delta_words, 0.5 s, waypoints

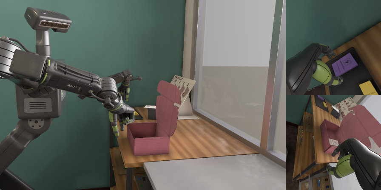R -81 291 868, 6 99 16, 31 -17 94, 18, tips 15 24 124, 15 70 125, 6 44 75, -10 40 66, -21 39 59. L -124 353 1804, 0 100 0, 30 0 -96, 64, tips 15 -7 125, 24 -86 125, 6 -87 125, -10 -40 66, -22 -39 59. Base. Camera 444, 0 17 98, 100 -2 0

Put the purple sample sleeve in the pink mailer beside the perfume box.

R right 0 close 1t500500500i500500500m500500500l500500500 L left 1 down 15 away 20 ccw 1t500500500i500499500m500499500r500500500l500500500 B500500500
